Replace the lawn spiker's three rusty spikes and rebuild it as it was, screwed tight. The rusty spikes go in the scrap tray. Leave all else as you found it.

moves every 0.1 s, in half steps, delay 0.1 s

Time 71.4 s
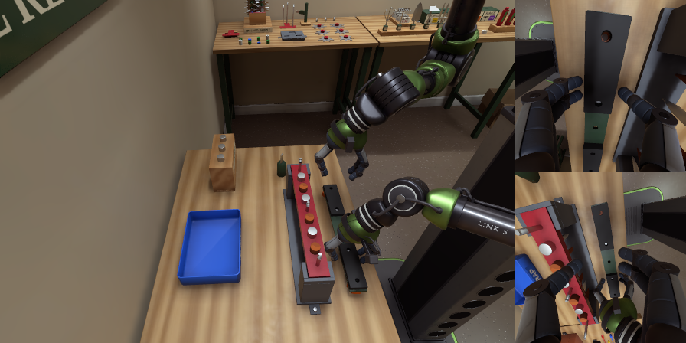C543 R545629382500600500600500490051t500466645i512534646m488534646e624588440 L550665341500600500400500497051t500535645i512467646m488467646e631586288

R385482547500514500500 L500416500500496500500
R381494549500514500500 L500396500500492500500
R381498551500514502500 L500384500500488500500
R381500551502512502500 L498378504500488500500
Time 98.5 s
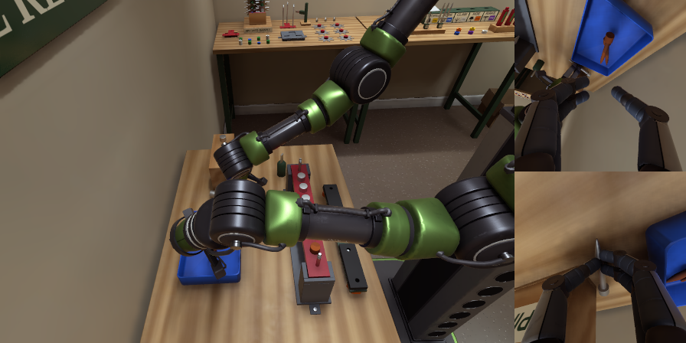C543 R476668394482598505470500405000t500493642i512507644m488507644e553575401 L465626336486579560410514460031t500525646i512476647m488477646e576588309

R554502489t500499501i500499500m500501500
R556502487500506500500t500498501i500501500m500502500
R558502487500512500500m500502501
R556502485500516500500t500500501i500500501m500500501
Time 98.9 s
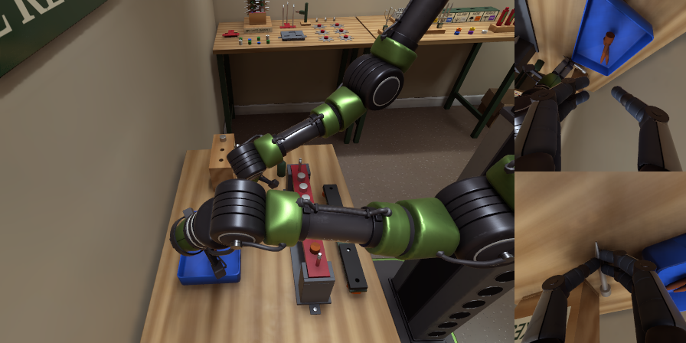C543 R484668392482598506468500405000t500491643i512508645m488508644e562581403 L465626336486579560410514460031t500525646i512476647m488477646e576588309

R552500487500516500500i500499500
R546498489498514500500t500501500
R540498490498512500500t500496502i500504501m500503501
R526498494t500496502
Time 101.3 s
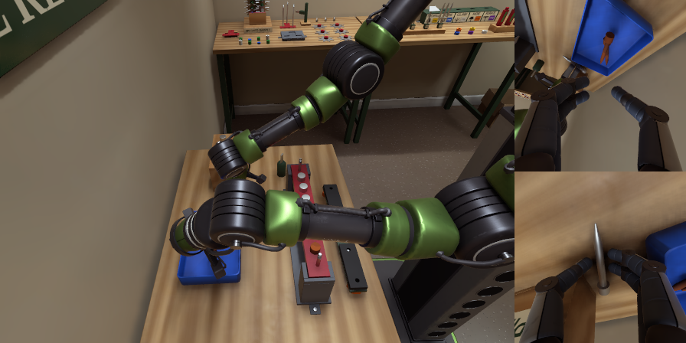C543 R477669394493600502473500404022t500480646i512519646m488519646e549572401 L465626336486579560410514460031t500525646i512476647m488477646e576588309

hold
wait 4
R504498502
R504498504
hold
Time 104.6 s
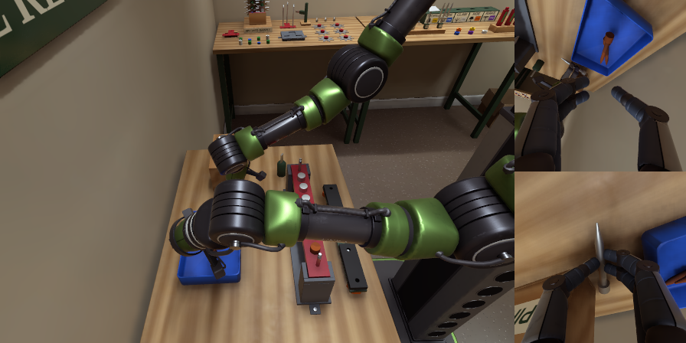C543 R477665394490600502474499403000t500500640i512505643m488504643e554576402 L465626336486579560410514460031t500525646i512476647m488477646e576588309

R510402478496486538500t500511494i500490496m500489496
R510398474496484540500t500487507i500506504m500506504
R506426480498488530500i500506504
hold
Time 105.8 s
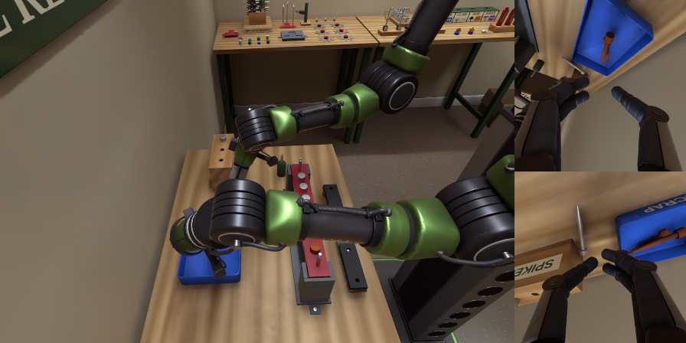C543 R478646389467594497485492402008t500487646i512512647m488512646e573586407 L465626336485579560410514460031t500525646i512476647m488477646e575588309

R508562526500512468500
R508564526500512468500
R506558524500512472500
R504552520500508480500
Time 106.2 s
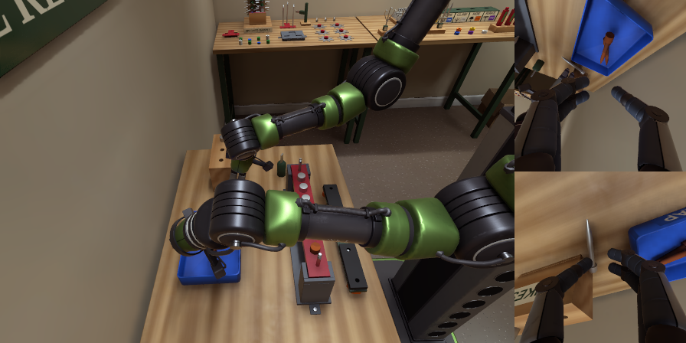C543 R479656394484599499476495403022t500480646i512519647m488519646e564582405 L465626336486579560410514460031t500525646i512476647m488477646e575588309

R502544516
R500538512500502496500
R498532508
R500526504
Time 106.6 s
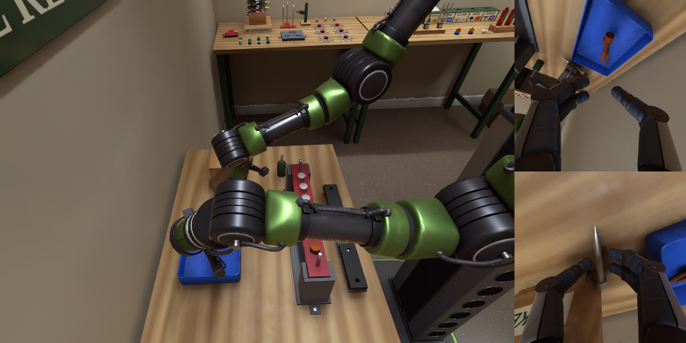C543 R479665396493600500473498404022t500480646i512519647m488519646e555577404 L465626336486579560410514460031t500525646i512476647m488477646e576588309

R500516502
hold
R502500500
hold
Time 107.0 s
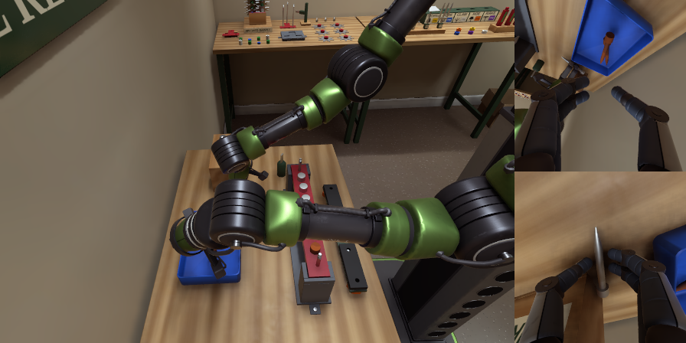C543 R479669397493600500472498404022t500480646i512519647m488519646e553575403 L465626336486579560410514460031t500525646i512476647m488477646e576588309

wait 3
Rt500505500i500495500m500496500
hold
Rt500505500i500495500m500496500
Rt500505500i500495500m500496500
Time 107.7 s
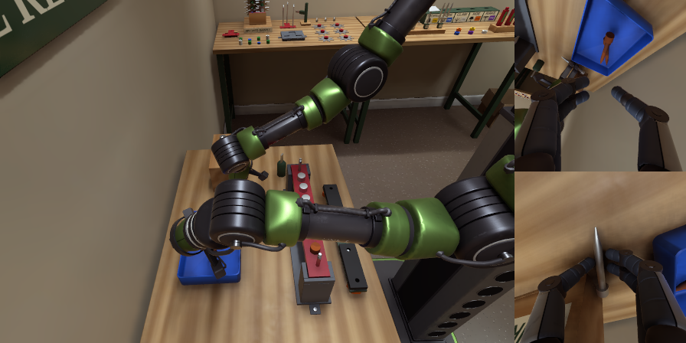C543 R479669397493600500472498404016t500483646i512516647m488516646e553575403 L465626336486579560410514460031t500525646i512476647m488477646e576588309

Rt500505500i500495500m500496500
Rm500496500
Rt500506498i500495498m500497499
Rt500517492i500487494m500488495
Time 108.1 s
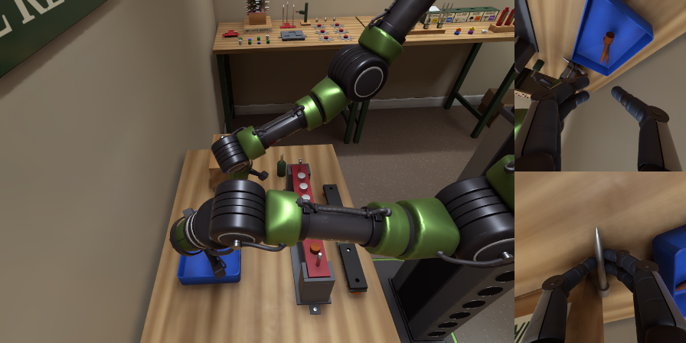C543 R479669397493600500472498404008t500487646i512513647m488513647e553575403 L465626336486579560410514460031t500525646i512476647m488477646e576588309

Rt500525485i500480490m500482491
Rt500521488i500482492m500484493
Ri500482492m500483493
Rt500521489i500480491m500481492
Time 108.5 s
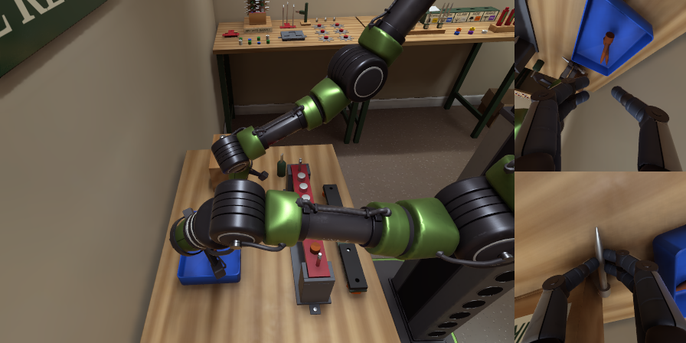C543 R479669397493600500472498404004t500490644i512512647m488512646e553575403 L465626336486579560410514460031t500525646i512476647m488477646e576588309

Rt500522488i500479490m500480491
hold
R510498498m500481491
R520498492
R530498488
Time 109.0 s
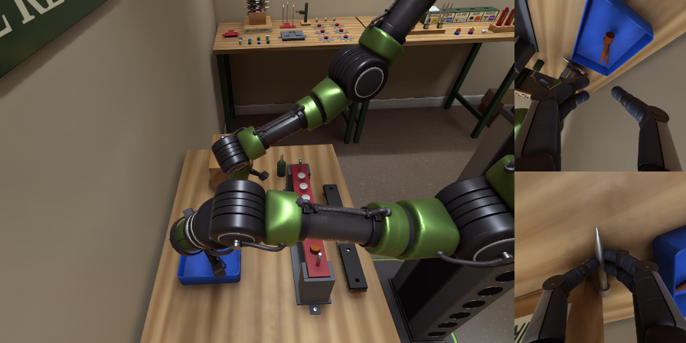C543 R479669397493600500472498404004t500491644i512511647m488512646e553576403 L465626336486579560410514460031t500525646i512476647m488477646e576588309

R536498484t500521489
R538498484
R538498484
R538500484
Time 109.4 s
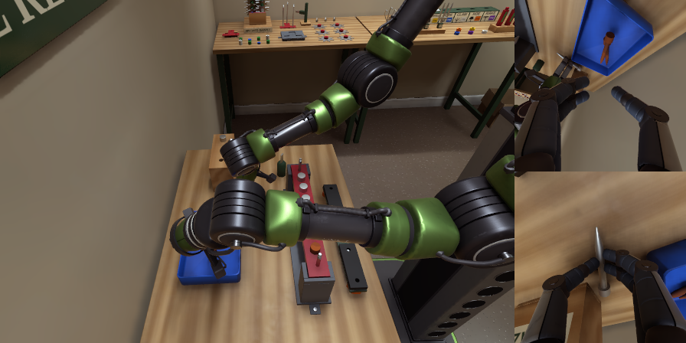C543 R485669394493600500472498404004t500490644i512511647m488512646e559579404 L465626336486579560410514460031t500525646i512476647m488477646e576588309

R534498484
R528498488
hold
hold
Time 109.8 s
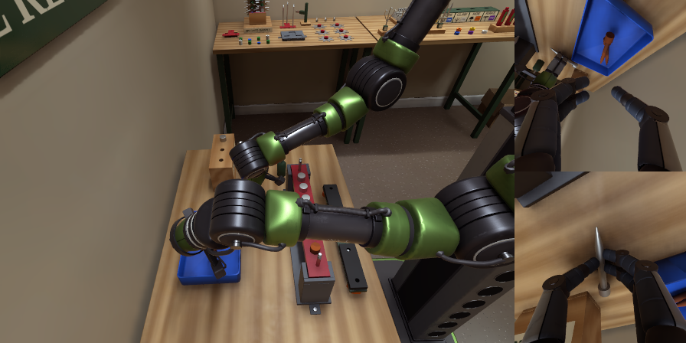C543 R490669391492600500472498404004t500490644i512511647m488512646e565582404 L465626336486579560410514460031t500525646i512476647m488477646e575588309

Rt500520490
hold
hold
hold
R502498500500498500500t500515493i500485493m500486494
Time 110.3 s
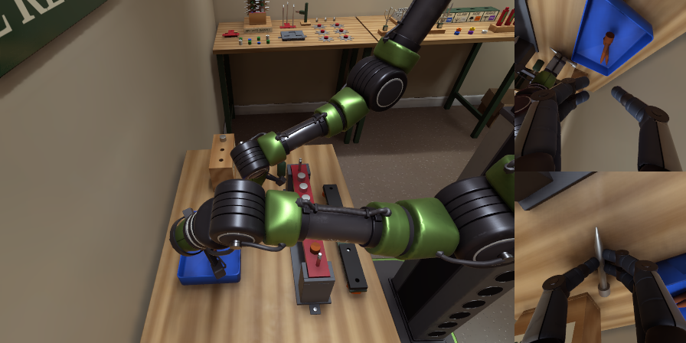C543 R491669391493600500472498404004t500490644i512511646m488511646e566583404 L465626336486579560410514460031t500525646i512476647m488477646e575588309

Rt500505498i500495498m500496498
Rt500498501i500503501m500503501
R502506502t500494501i500506501m500506501
R492506504498500496500t500493501i500507501m500507501
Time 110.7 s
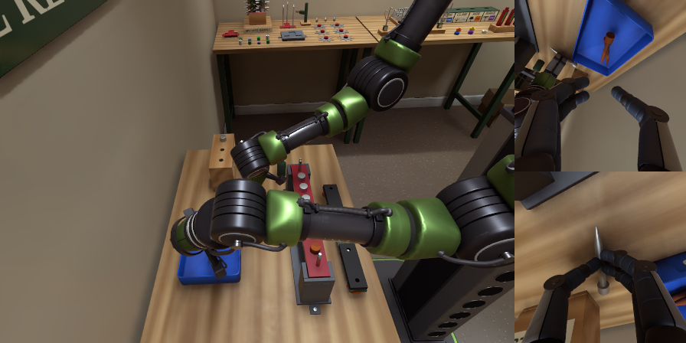C543 R491668391492600500473498404000t500493643i512509645m488509645e566583404 L465626336485579560410514460031t500525646i512476647m488477646e575588309

R482502508494500494500t500493501i500506501m500506501
R472498508492498492500t500493502i500505501m500504501
R472498510492498492500t500494501
R476500508i500502500m500502500
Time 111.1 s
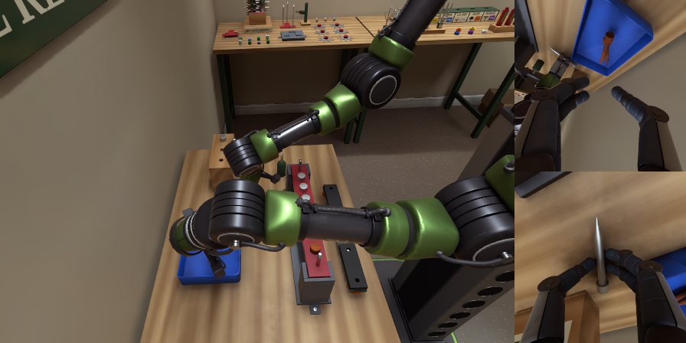C543 R488669392496600497473496404014t500485644i512516647m488516646e562581404 L465626336486579560410514460031t500525646i512476647m488477646e575588309

R482502508
R490502506m500501500
Rt500500501
hold
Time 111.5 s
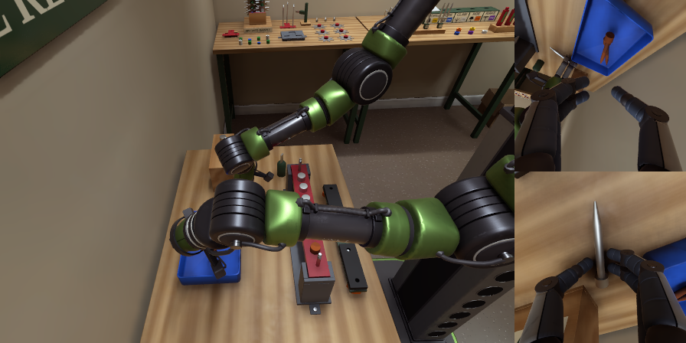C543 R484669393498600495474495404019t500481645i512518647m488518646e556577404 L465626336486579560410514460031t500525646i512476647m488477646e576588309

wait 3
Rt500499500
hold
hold
R502500500502498498500t500504500i500495500m500496500
R502500500504498498500
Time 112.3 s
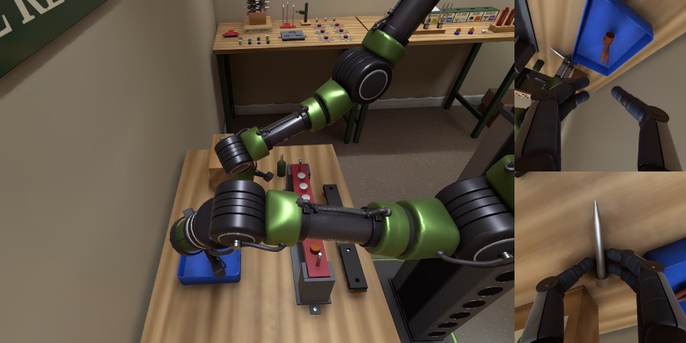C543 R484669393498600496474495404019t500481645i512518647m488518646e555577403 L465626336486579560410514460031t500525646i512476647m488477646e575588309

Rt500504500i500495500m500495500
R502500500502500500500t500504500i500495500m500495500
Rt500504500m500495500
Rt500511495i500491496m500492497
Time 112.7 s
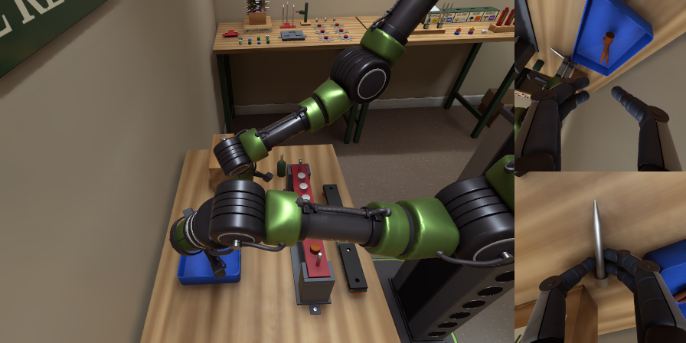C543 R484669393499600497474497403010t500485645i512513647m488513647e554576403 L465626336486579560410514460031t500525646i512476647m488477646e575588309

Rt500522488i500483491m500484492
R502502500t500527484i500478488m500480489
Rt500525485
Rt500526484i500477488m500478488
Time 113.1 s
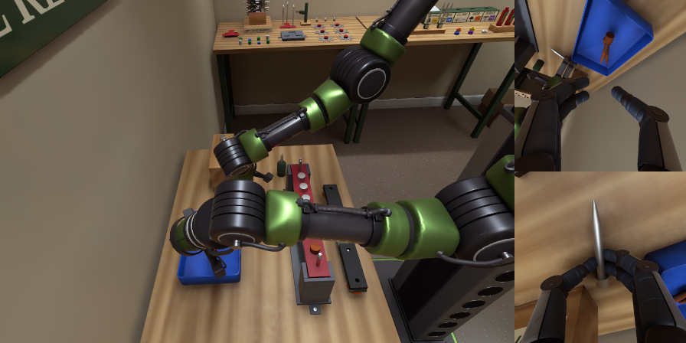C543 R484670393499600498474498403005t500489644i512511646m488511646e554576403 L465626336486579560410514460031t500525646i512476647m488477646e576588309

Ri500476488m500477488
hold
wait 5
R502488502
R502476500
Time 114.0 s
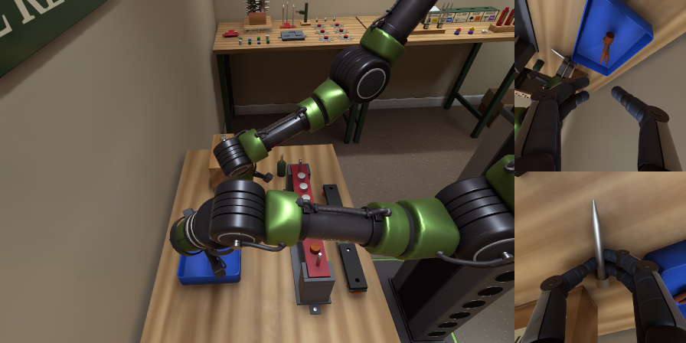C543 R484670393499600498474497403005t500489643i512511646m488511646e554576402 L465626336486579560410514460031t500525646i512476647m488477646e576588309

R504466500500500504500
R506458496500498508500
R510442492500496518500
R514424488500492528500
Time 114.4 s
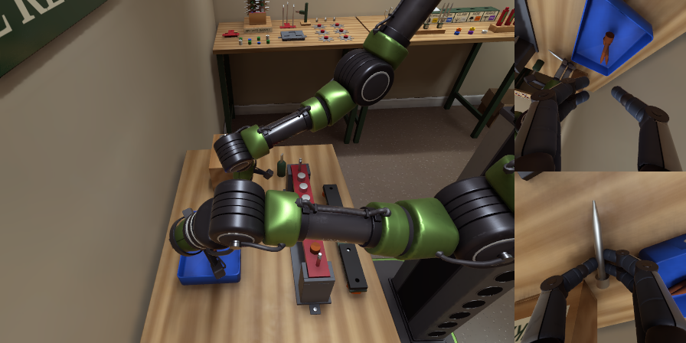C543 R484665393497600498475497403005t500489643i512511646m488511646e558579404 L465626336486579560410514460031t500525646i512476647m488477646e576588309

R518406484500490536500
R522394482500488542500
R524388478500488544500
R524390474499488546500
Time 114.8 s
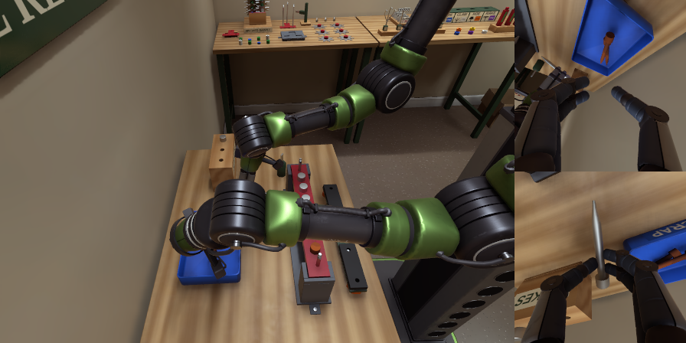C543 R486650390478598497481492402005t500489643i512511646m488511646e575587408 L465626336486579560410514460031t500525646i512476647m488477646e576588309

R524404474499488546500t500525486i500475487m500476487
R522422474499486546500 L502496500
R522440476499486546500 L514478502494500500500
R520450478499486546500 L528456506486502498500
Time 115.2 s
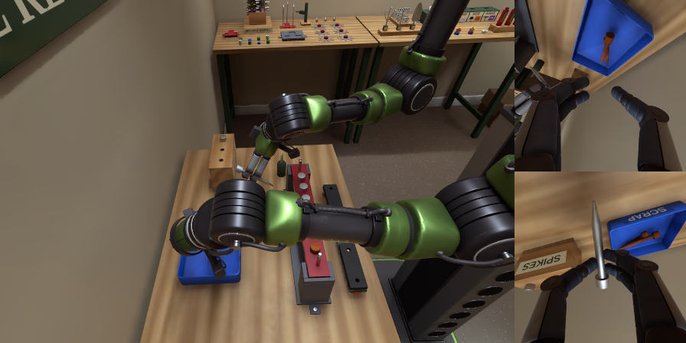C543 R489633386453588494491488401005t500489643i512511646m488511646e590591412 L465626336486579560410514460031t500525646i512476647m488477646e575588309

R522456480499488546500 L546430513478504496500
R522458478499488546500 L558408517470504494500
R522460478499486546500 L566392519466504494500
R522462476499486546500 L572388525464504492500
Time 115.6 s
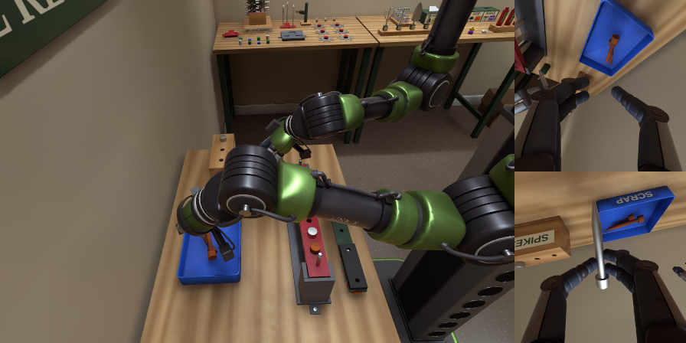C543 R491625382434574490501488401005t500489643i512511646m488511646e602593418 L470618337487584553409512460031t500525646i512476647m488477646e578588311

R522462476498486544500 L574394541462506492500
R522464474498486544500 L573404559460506492500
R522462474499486546500 L571420583458506492500
R522464474499488546500 L569438601460506490500
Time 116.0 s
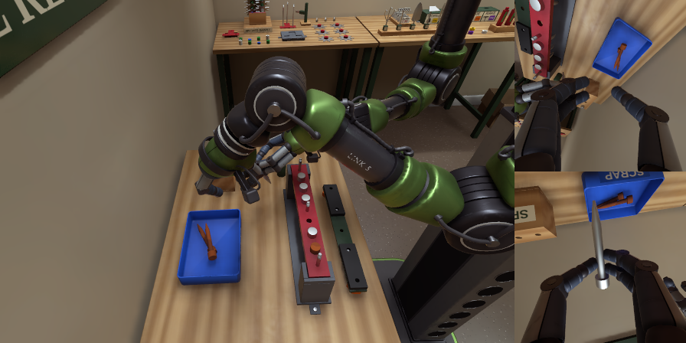C543 R495617377416551483514489402005t500489643i512511646m488511646e611592425 L484598343493595531408506460031t500525646i512476647m488477646e577588316

R522464474499488546500 L563454609464506492500
R520464474499486546500 L555466605468504492500
R520464476500486544500 L543476584474504494500
R518468478500488540500 L531482560482502496500
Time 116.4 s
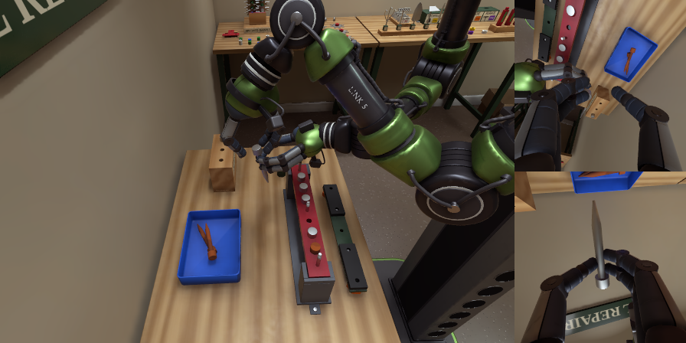C543 R498611373406526476523494403005t500489643i512511646m488511646e615591430 L495589360498600509407501462031t500525646i512476647m488477646e573585328

R514474480500492532500 L520490534490502498500
R512482484500494522500
R508490490500496512500
hold
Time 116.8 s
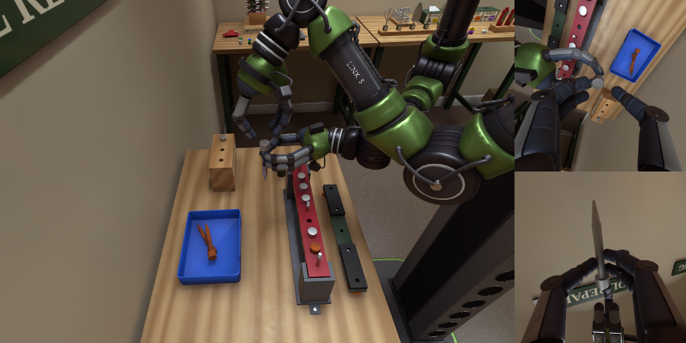C543 R500605369405506471529500404005t500489643i512511646m488511646e616591433 L498587368500600500407500463031t500525646i512476647m488477646e572583334

hold
hold
hold
hold
hold
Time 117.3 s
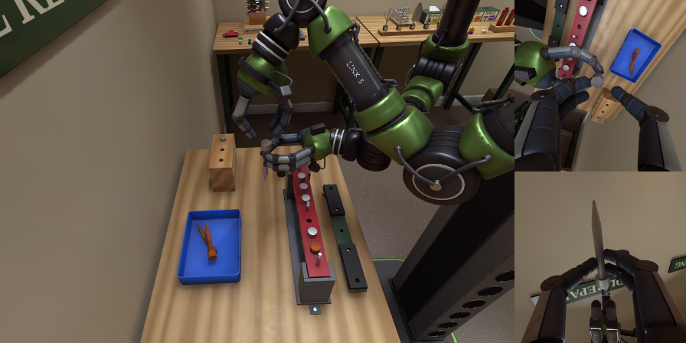C543 R501605369405504470530500405005t500489643i512511646m488511646e616591433 L498587368500600500407500463031t500525646i512476647m488477646e571583334

hold
hold
R502498496 L502500496
Rt500524487i500475486m500475486
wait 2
L506514500
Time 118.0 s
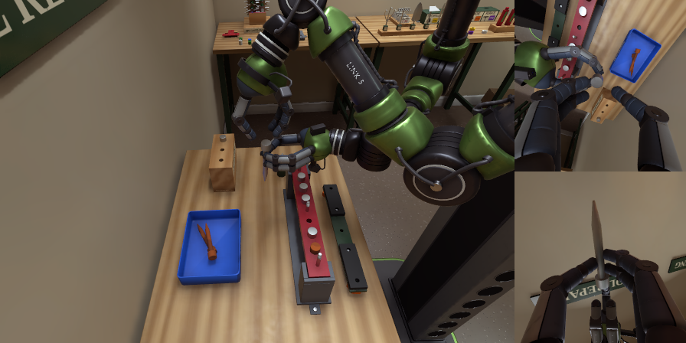C543 R501605368405504470530500405005t500489643i512511646m488511646e616591433 L498587367500600500407500463031t500525646i512476647m488477646e572583334

L508530500
L508538498
L506534498
L504522498500500500500
